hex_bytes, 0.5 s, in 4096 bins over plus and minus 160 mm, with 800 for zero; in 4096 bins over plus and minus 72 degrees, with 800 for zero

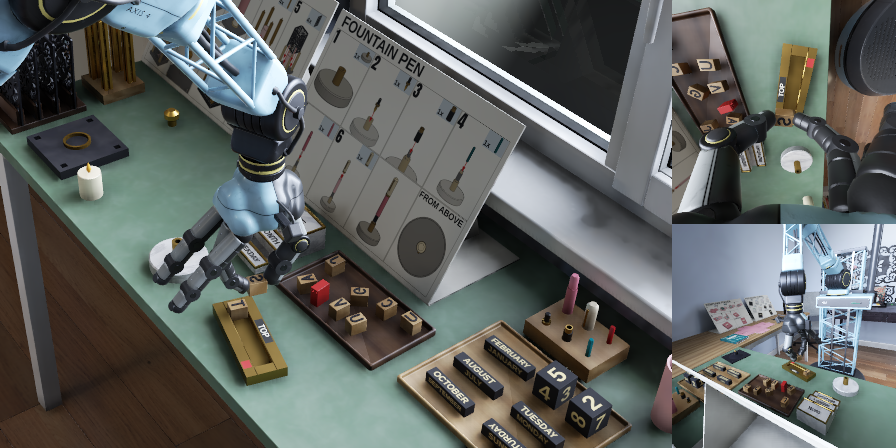R -66 1006 1168, -3 100 -2, -89 -4 -45, 21, tips 0 -23 176, 30 125 156, 0 21 178, -30 125 156. Camera 1113, 3 62 79, 100 -4 0

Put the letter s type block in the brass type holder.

7A78949D5800800800F56800800800800800800800800800800800800
